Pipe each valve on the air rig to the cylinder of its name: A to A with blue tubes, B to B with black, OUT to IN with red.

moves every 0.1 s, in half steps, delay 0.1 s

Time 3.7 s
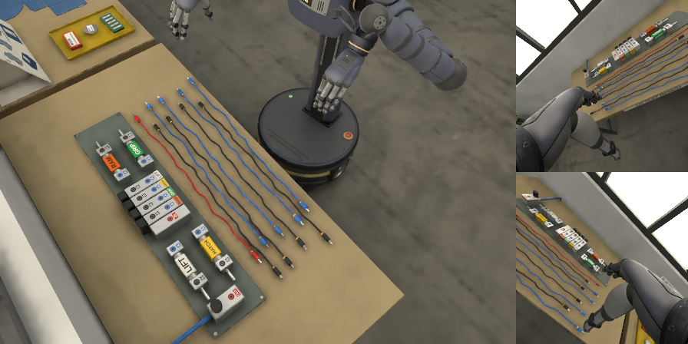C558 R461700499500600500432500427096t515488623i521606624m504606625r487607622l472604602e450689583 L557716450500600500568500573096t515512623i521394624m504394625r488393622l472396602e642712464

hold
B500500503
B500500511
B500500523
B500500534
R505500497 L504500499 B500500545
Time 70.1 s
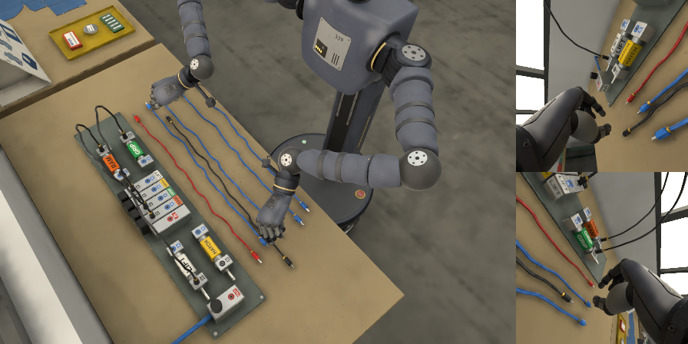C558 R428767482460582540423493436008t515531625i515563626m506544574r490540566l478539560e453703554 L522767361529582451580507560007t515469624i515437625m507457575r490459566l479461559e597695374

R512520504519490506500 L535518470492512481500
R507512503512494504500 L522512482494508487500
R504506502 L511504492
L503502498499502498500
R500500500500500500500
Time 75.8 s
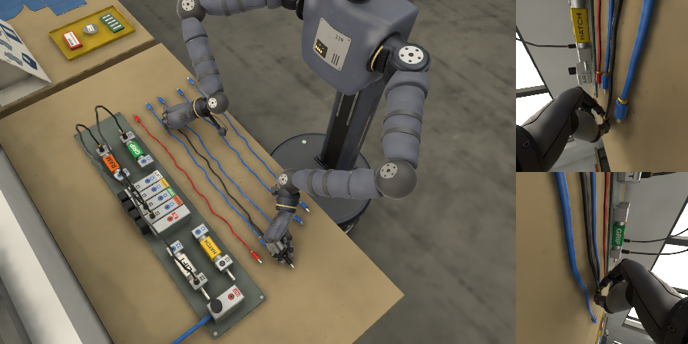C558 R430786483445560558427498432002t514534625i516558626m507544567r490540559l479540554e454714537 L528786356542560432584502554001t515466624i516443625m507456567r490460560l479460554e587708376

Rm500500497 Lm500500497
Lt501493498m500499498l500499499
R500496500t502511497i502490497r499501499 L500496500t501491497i501508497r500499499
R500478500496500498500t502514495i502486495l500501499 L502478499505500504500t502487496i502512496m500499499l500499499
R500460500491500491500t502515495m500501499 L502458499512498506500t502487496m500500499r500499499
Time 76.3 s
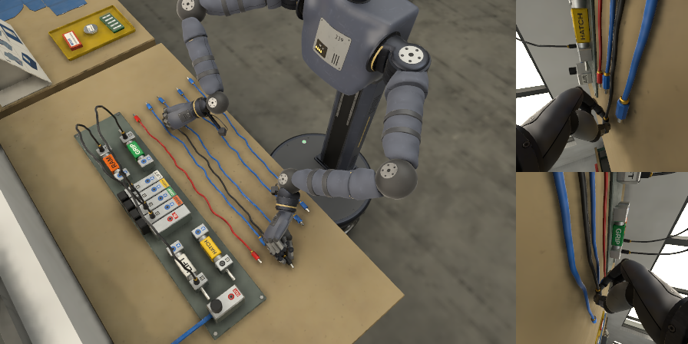C558 R430785483445561557427498432001t515535624i516558626m507544564r490541558l479541552e453713538 L528785356542561433584502554002t515466624i516443625m507455564r490458558l478459552e589707375

R504444495487504482500i502485495r500501499l500501499 L500444500522496507500t502487496i502513496r500499499
R506438491488508472500r500501499e495460531 L500440503529492506500i502513495m500500499r500499499e539456490
R507442485489510466500e494456523 L498442501535490505500e533454491
R508452484489512464500 L497450500536490502500
R508456484490512465500 L497456500537488501500
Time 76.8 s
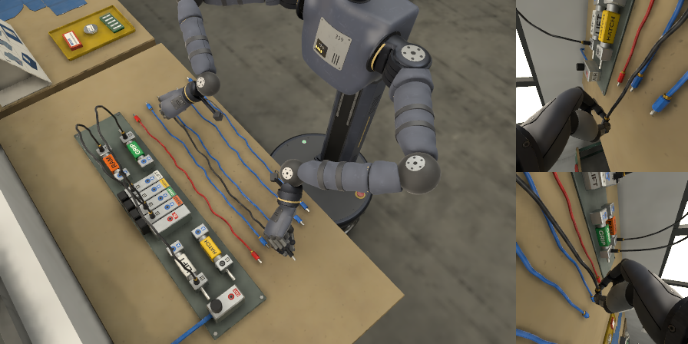C558 R433771480467578553423510437001t515535624i516558626m507545563r490542557l478542551e452704545 L527771357542578454580491559002t515466624i516443625m507455563r490457557l478458551e598697374

R507456483490512465500 L498458501536488499500
R509460481490512465500 L498458501536488499500
R510462483490512465500 L498460501536488499500
R508462484492512464500 L498464501536486499500
R509462481490512465500 L497464500536486502500
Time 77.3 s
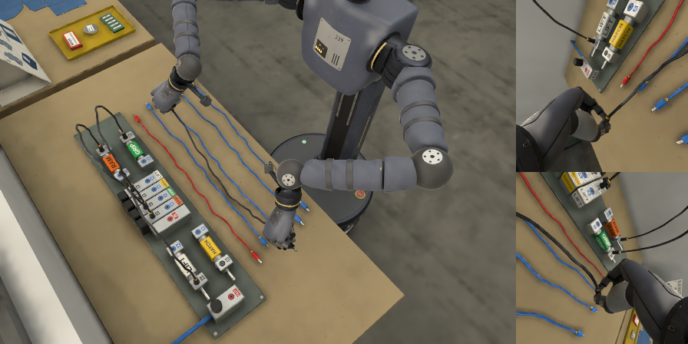C558 R436761475499588548423530444001t515535624i516558626m507545563r490542557l478542551e452700546 L527761359546588487573470562002t515466624i516443625m507455563r490457557l478458551e601692373

R509462479490512468500 L496462501536488502500
R511464478490514468500 L496462501537486504500
R513462474487516468500 L494464502535486505500
R514464468484518470500 L491464501532484507500
R515464465482520474500e499492488 L488464504531482510500
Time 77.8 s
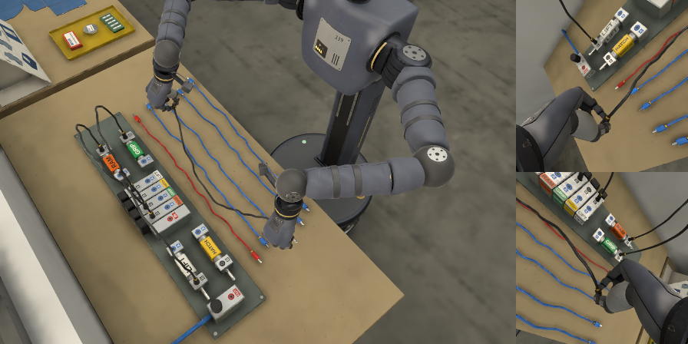C558 R441751468531588535427546450001t515535624i516558626m507545563r490542557l478542551e452698544 L525751360542588522567454558002t515466624i516443625m507455563r490457557l478458551e601691374

R517464461481522477500 L487464502531480513500
R518464456479524481500 L484466502528480515500
R520468452478524483500 L482468503523478518500t500486496m500500499
R522470448478526489500 L478470503519476521500
R522474445477530494500 L476472504515476521500
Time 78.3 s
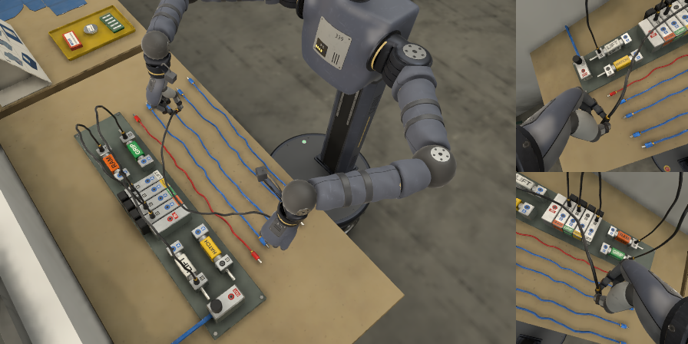C558 R446742454551586509424549457001t515535624i516558626m507545563r490542557l478542551e452698541 L520742362522585549563450560001t515466624i516443625m507455563r490457557l478458551e603691373

R520476445476530500500 L472476505512476524500
R516480442477530502500 L471480504507476524500
R507484441479530505500e500498483 L470486499504476524500
R500488437479530508500e500494476 L466490497502478523500e513500501
R488492435481532511500 L463496492499478523500
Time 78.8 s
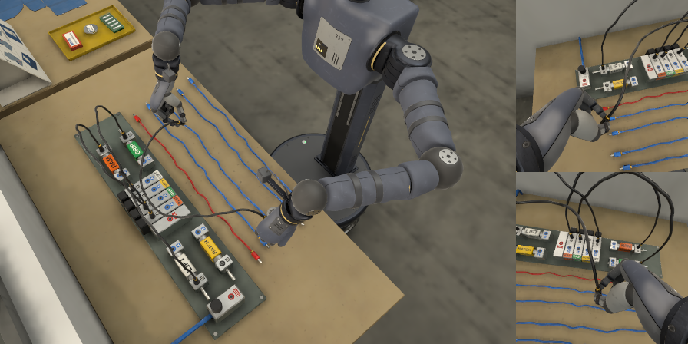C558 R449737437547586478413540470001t515535624i516558626m507545563r490542557l478542551e452698536 L510737362493583556559458570001t515465624i516443625m507455563r490457557l478458551e607693373

R478496435482532513500 L460500489496478522500
R466506434483530517500 L458510486492478520500
R454512432484528519500t502515495i503483494m500500499r500501499 L455516481489480520500
R443518430486528522500t503518493i504480492 L451522479485482520500
R434524431490530524500t503521492i504478491e517506434 L450530474481482518500e493510500
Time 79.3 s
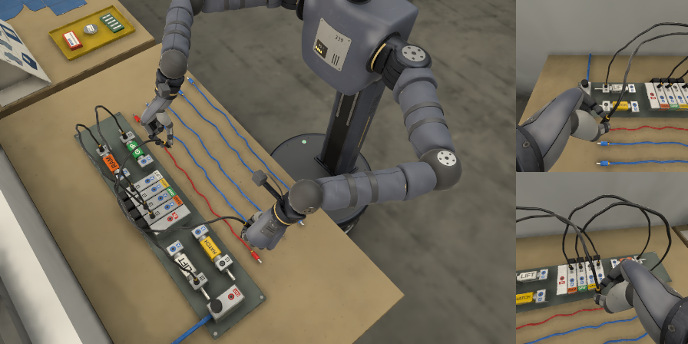C558 R438738418524586455403523491001t515535624i517558626m507545563r490543556l478542551e454700523 L498740358467583545551475582001t515465624i516443625m507455563r490457557l478458551e606695373

R431530434491530526500t503524490i504475488e523508428 L452536473480482517500t502483494i503516494e491504501
R433538437491528526500t503526489i502472486e528520429 L454544473480482517500t502481493i503519493e474520498
R438556443488528525500t505528487i505470484e533534428 L458560476481482518500t503478491i504521491e474536498
R448570451488526525500t505529487i506470485e536542436 L463574479483484517500t503476489i505524489
R468582469491522521500e533548453 L478584489484488516500t503473488i505527487
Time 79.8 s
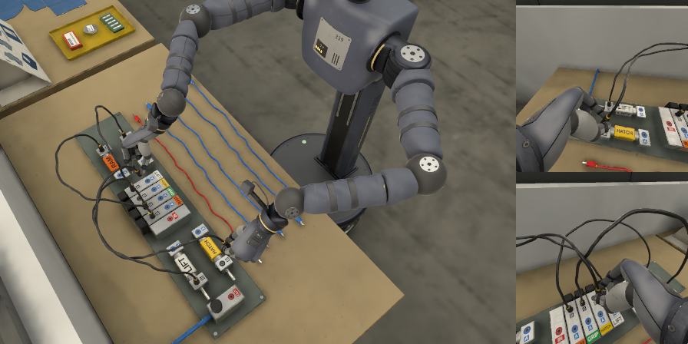C558 R421750402493583445401502515000t514536624i516557626m507545563r490543556l478542551e462706504 L485753350449582525539497592001t515464624i516443626m507455562r490457557l478458551e599701374

R486586488492516516500e525552473 L490586497489492512500t503472487i506528486
R497568500492510510500e515540490 L500566500491494509500
R500542503495506506500t505525489i505474488 L500538500495496506500t502480492i504521491r499499499l500500499
R500516503t503517494i504481492l500500499 L501516502t501488496i502513495
R501506502501500502500t503514495i503484494 L500504500
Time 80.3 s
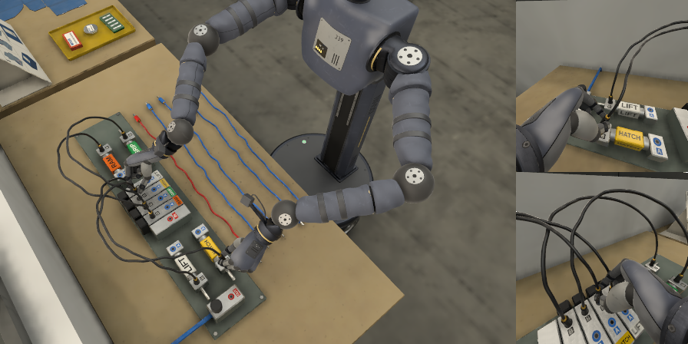C558 R418765400481579442403494523000t514536624i518557626m507545563r490543556l478542551e466714500 L484768349442579517535506594001t515465624i516443626m507455562r490457556l478458551e598711375

Rt502514496
hold
hold
hold
hold
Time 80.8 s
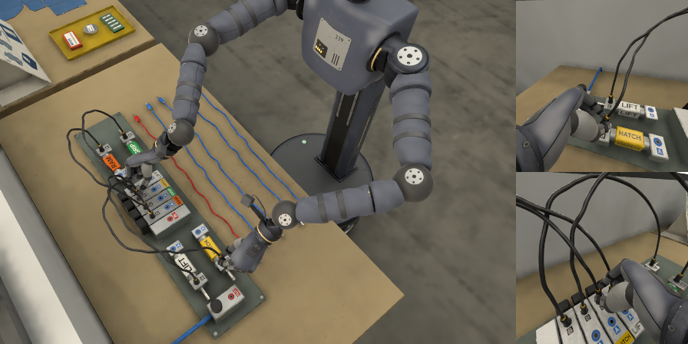C558 R419765400481580442403494523001t513535625i517557626m507545563r490543556l478542550e466714500 L484768349442580517535506594001t515465624i516442626m507455562r489456556l478458550e598711375

hold
hold
hold
hold
hold
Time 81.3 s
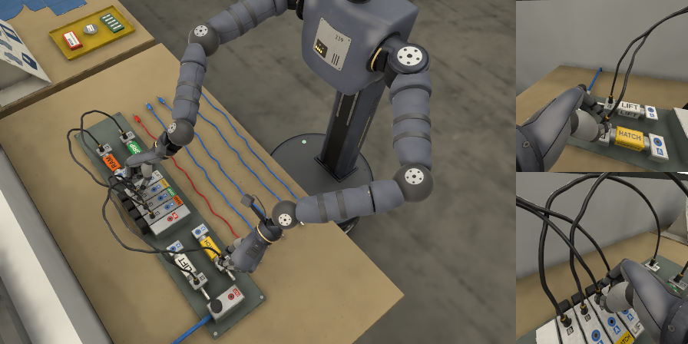C558 R419765400481580443403494523001t513535625i517557626m507545563r490543556l478542550e466714500 L484768349442580517535506594001t515465624i516442626m507455562r489456556l478458550e598711375

hold
hold
hold
R502502499 L497502502
R502504496 L491506504
